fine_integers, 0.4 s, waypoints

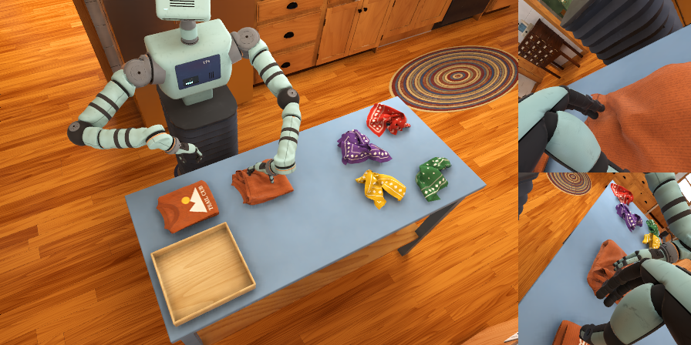R 377 -160 1002, -1 0 -100, 21 98 0, 33, tips 12 16 104, 18 62 105, 3 63 105. L 505 92 898, 0 0 -100, 79 61 0, 81, tips 13 11 103, 18 -89 104, 3 -90 105. Base. Camera 1210 -296 2098, -50 27 -82, 43 90 3
37692,-15966,100218,-3358,-31176,-24,3349,1229,1634,10434,1771,6230,10541,340,6256,10547,50530,9172,89773,13901,28168,27,8060,1268,1051,10299,1767,-8884,10432,321,-8971,10535,0,0,0

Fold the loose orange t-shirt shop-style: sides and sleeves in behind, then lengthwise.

37703,-15964,100214,-3355,-31176,-26,3360,1242,1608,10436,1767,6237,10539,343,6263,10543,50509,9210,87648,13651,28261,105,8060,1280,1064,10278,1760,-8883,10447,329,-9010,10521,-2,4,0
